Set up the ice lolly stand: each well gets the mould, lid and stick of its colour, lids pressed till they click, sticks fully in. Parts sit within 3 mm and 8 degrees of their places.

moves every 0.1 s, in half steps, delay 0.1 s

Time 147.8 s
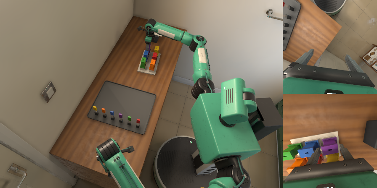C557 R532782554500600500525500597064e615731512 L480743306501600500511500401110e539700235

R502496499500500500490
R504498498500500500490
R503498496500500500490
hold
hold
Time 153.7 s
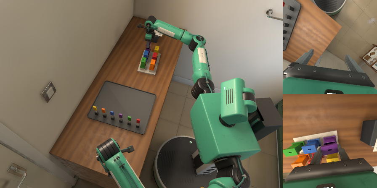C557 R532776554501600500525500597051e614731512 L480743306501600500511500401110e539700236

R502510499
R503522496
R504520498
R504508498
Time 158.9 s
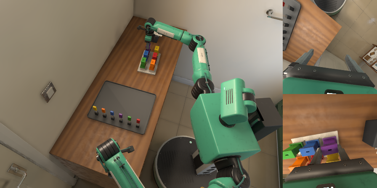C557 R532780554502600500525500597051e614730512 L480743307501600500511500401110e539701236

R502508499
R502510499501500502500
R502510499
R504512498
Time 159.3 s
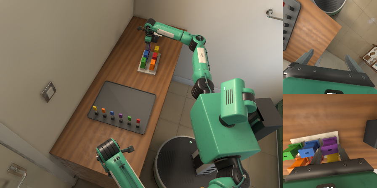C557 R532782554501600500525500597051e614730512 L480743307501600500511500401110e539701236

R502516499
R502520499
R502522499
hold
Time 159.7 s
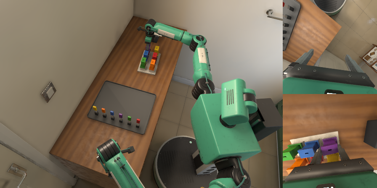C557 R532782554500600500525500597051e614730512 L480743306501600500511500401110e539701236

hold
R502510499
R502498499501500497500
R502488499507500496500
R504482498513500498500
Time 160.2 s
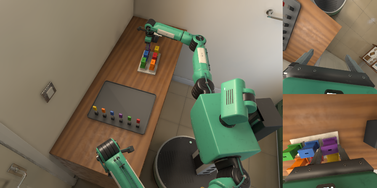C557 R531782554501600501525499597051e614730512 L479743307501600500511500401110e539701236

R505482497515502499500
R504490498515502499500e504504500 Le498498501
R502498499
R502502499
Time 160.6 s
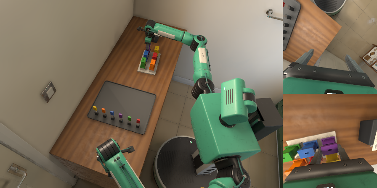C557 R532780554503599511526489596051e616730512 L480743306501600500511500401110e539700235

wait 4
R502498499
hold
hold
hold
R502500499502498499500
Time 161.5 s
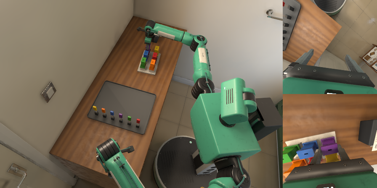C557 R532781554503599511526489596051e616730512 L480743307501600500511500401110e539700236

R503504501
R503508501
R504508498
R504512498
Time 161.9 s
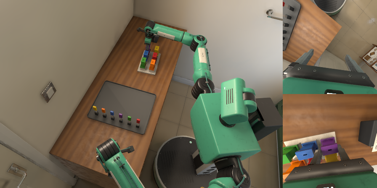C557 R532782554503599512525488596051e616730512 L480743306501600500511500401110e539700236

R502512499
R502516499
R502520499
R502520499
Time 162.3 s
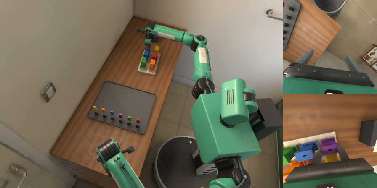C557 R532783554503599512525487596051e616730512 L480743306501600500511500401110e539700236

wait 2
R503510501
R503500501499500498510
hold
R502498499
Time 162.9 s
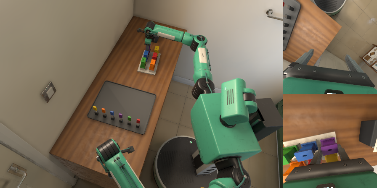C557 R532783554503599512525487596059e616730512 L480743306501600500511500401110e539700236

hold
R504488496
R502470495
R497452490
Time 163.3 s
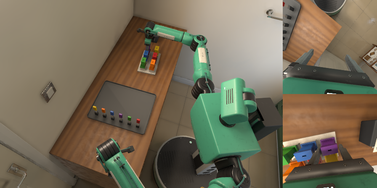C557 R532783554503599512525487596061e616730512 L480743306501600500511500401110e539700235

R490444471498500501500
R482446446498500501496e487504500
R473462420e485506501
R465482404498500501495e480502501
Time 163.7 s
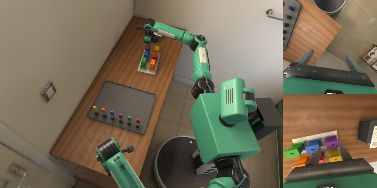C557 R530773549503599511525488596060e615730512 L480743307501600500511500401110e539700236

R463492395e474498502
R462494394496502500497e470498502
R462496394e462498501
R461496392
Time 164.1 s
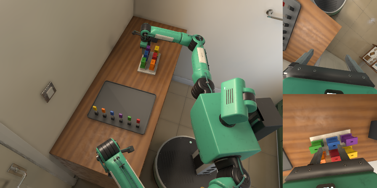C557 R521770528502599510525489596052e611730512 L480743306501600500511500401110e539700236

R462494394498502501500
R462494394496502502496
R462494394
R463496395496500500497
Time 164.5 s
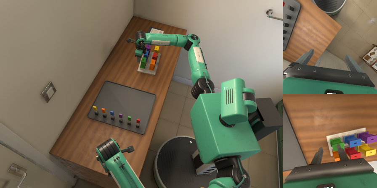C557 R512769505502600509527491596048e602729512 L480743306501600500511500401110e539700236

R462496394
R462494394496502502500
R462492394
R462494394496500502496
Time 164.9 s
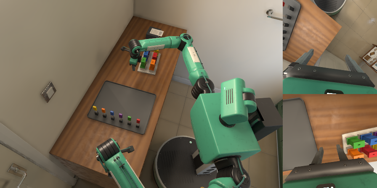C557 R503769483502600507527493596045e588728511 L479743307501600500511500401110e539700236

R462496394e418492474
R462494394497500499497e413490470
R462494394498502501500e413486465
R462494394496502502500e413492461
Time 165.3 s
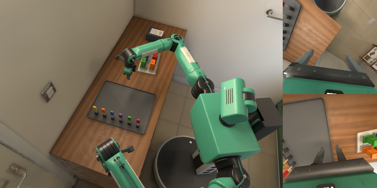C557 R494768461502600505527495596038e571727506 L480743307501600500511500401110e539700236

R462494394e412492455
R464496393498500501496
R462494394496500502500
R462494394496502502497
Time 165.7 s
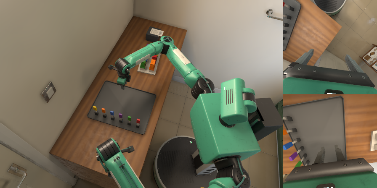C557 R485767438501600504528496596034e553725497 L480743307501600500511500401110e539700236

R462494394
R462494394498500501500
R464494397496500502500e431488430
R467496403496502502497e438490430
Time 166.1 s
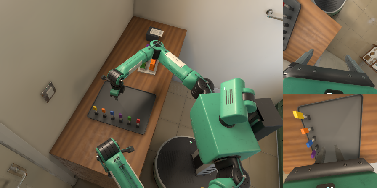C557 R476767416501600502529498596031e536724484 L480743306501600500511500401110e539700236

R471504421
R479516441
R490528467
R497534486
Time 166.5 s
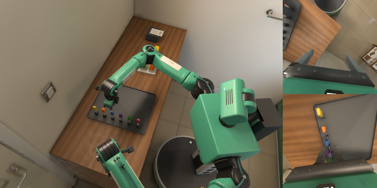C557 R469768399501600501530499595028e525723472 L480743306501600500511500401110e539700236

R500526496
R502510499
hold
hold
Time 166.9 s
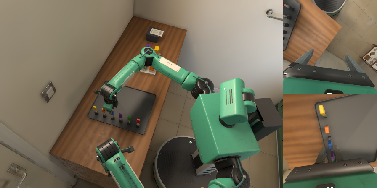C557 R469774397500600500530500595028e524725470 L480743306501600500511500401110e539700236

hold
hold
hold
R503498501
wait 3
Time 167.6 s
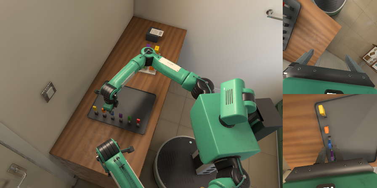C557 R469774397500600500530500595028e524725471 L480743306501600500511500401110e539700236

R504522500498498501500
R504546500
R503554501
R500546500
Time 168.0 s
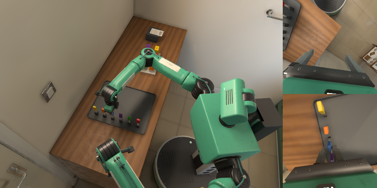C557 R469780397500600500529500596028e525728471 L480743306501600500511500401110e539700236

R502528499
hold
hold
R502498499500500500472
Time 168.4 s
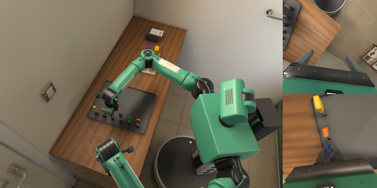C557 R469785397500600500529500596028e525731471 L480743306501600500511500401110e539700236

R502498499
hold
hold
R502496499
R502484499
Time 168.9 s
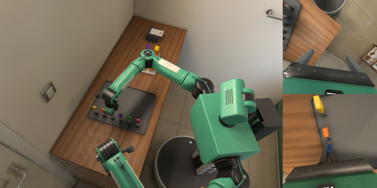C557 R469785397500600500529500596011e525731471 L480743306501600500511500401110e539700236

R502468499
R502450499
R502440499
R502458499
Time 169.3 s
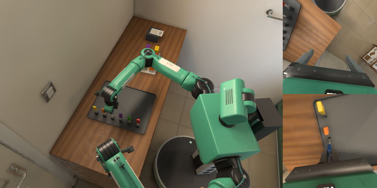C557 R469778397500600499529501596011e525728471 L480743306501600500511500401110e539700236

R503482501
hold
hold
R504474498
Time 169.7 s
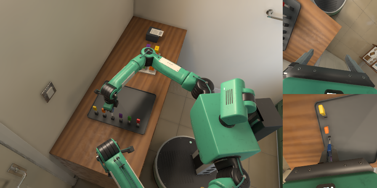C557 R469774397500600499529500596011e525726471 L480743306501600500511500401110e539700236

R504446498
R504418503e499460494
R505404511500498500500
R514416533500488500500
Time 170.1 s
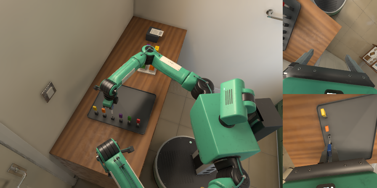C557 R469762398500600499529501596011e525722471 L480743306501600500511500401110e539700236

R527444558500478500500
R538470584500472500500
R542486600502468499500
R544492605502464499500
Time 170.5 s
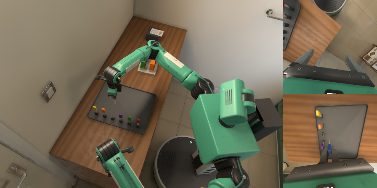C557 R475751412500600499512501599011e532718479 L480743306501600500511500401110e539701236

R545494603500464500500
R545494603500466500500
R546494604502466499500e575510556
R545494603502464499500e577508551
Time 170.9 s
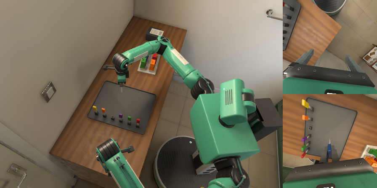C557 R484750434499600499486501599011e548721494 L480743306501600500511500401110e539701236

R545494603501464497500e576508544
R544494605499464498500
R543494604500466500500
R545494603503466501500
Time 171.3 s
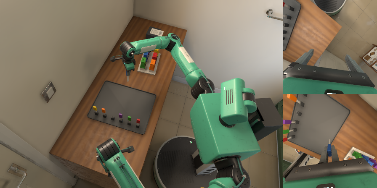C557 R494750457500600499460501592011e566723504 L480743306501600500511500401110e539700236

R544492601502464499500
R545492603500464500500
R545494603500464500500
R545494603502464499500
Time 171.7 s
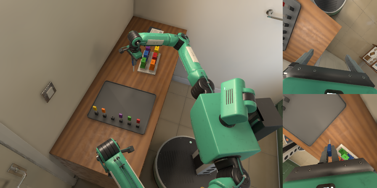C557 R504749479500600499438500578011e583726510 L480743306501600500511500401110e539700236

R542494602502466499500
R543494604500466500500
R545492603501466502500
R545492603503464501500
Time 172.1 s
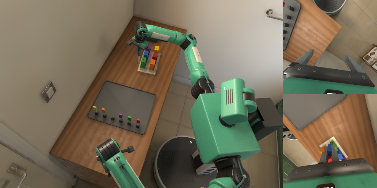C557 R513748502500600499420501560011e596728512 L480743306501600500511500401110e539700236

R545492603502464499500e532512502 Le497500504
R544494601502464499500
R540496596500466500500
R536504580502472499500
